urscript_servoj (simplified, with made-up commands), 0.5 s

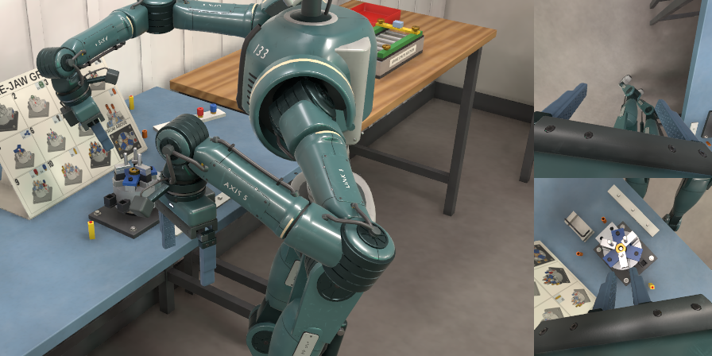R joints 93 13 -99 72 -71 103 -145, 451 -70 195, -37 -17 -91, -42 91 0, 22. L joints -44 66 65 135 91 -115 61, 232 420 238, -1 -1 -100, 58 -82 0, 110. Torso joints 480. Base. Camera 128 1432 945, -2 -87 -48, -100 0 3
right: servoj([1.6276, 0.2266, -1.7295, 1.2643, -1.2403, 1.7962, -2.5333])
right: rq_move(203)
left: servoj([-0.7627, 1.1475, 1.1289, 2.3625, 1.5867, -2.0145, 1.0612])
left: rq_move(0)
set_torso([0.480])
set_base([0.000, 0.000, 0.0000])

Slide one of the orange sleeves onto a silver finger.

right: servoj([1.7217, 0.6264, -1.7028, 1.9170, -1.3178, 1.6111, -2.2449])
left: servoj([-0.7657, 1.1444, 1.1232, 2.3624, 1.5793, -2.0087, 1.0576])
set_torso([0.482])
